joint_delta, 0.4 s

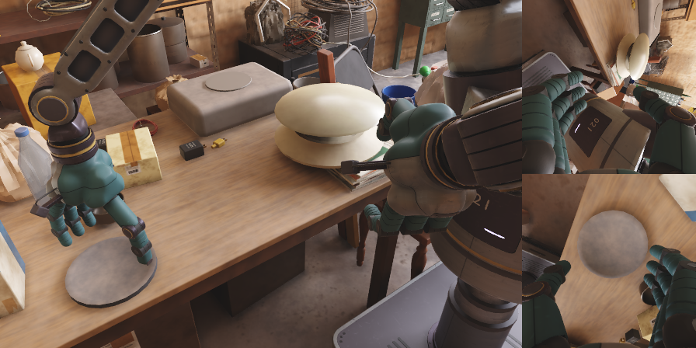R joints 12 63 -20 63 -1 47 41, 806 -475 101, 0 0 -100, 50 -87 0, 174, tips 0 -103 232, 37 100 235, 0 100 235, -37 100 235. L joints 33 46 43 131 -6 34 77, 357 -91 320, -38 -67 -64, -32 -56 77, 109, tips 0 70 232, 37 -67 234, 0 -68 234, -37 -68 234. Torso joints 164. Camera 847 292 749, -41 -70 -58, -84 54 -5

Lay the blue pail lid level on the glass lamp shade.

R501500500499500501499519t500486495i500516495m500516495r500516495 L499501499500500499500501t500501500
